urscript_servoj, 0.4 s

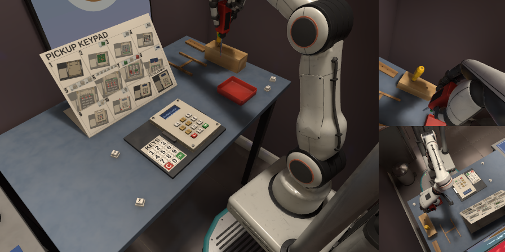R joints 3 15 69 -73 112 45, 623 -155 1117, -1 1 -100, 5 -100 -1, 35, tips 18 38 176, 34 95 178, 9 94 178, -14 61 79, -31 60 72. Torso joints 380. Base. Camera -52 531 1542, 54 -43 -73, -61 -79 1
servoj([0.0499, 0.2696, 1.2008, -1.2662, 1.9513, 0.7897])
rq_move(189)
set_thumb([0.018, 0.038, 0.176])
set_index([0.034, 0.095, 0.178])
set_middle([0.009, 0.094, 0.178])
set_ring([-0.014, 0.061, 0.079])
set_little([-0.031, 0.060, 0.072])
set_torso([0.380])
set_base([0.000, 0.000, 0.0000])

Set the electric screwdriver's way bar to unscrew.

servoj([0.2262, 0.3367, 1.1158, -1.1386, 1.7446, 0.6778])
rq_move(216)
set_thumb([0.022, 0.075, 0.163])
set_index([0.031, 0.076, 0.172])
set_middle([0.008, 0.077, 0.170])
set_ring([-0.014, 0.062, 0.079])
set_base([0.000, 0.000, -0.0001])
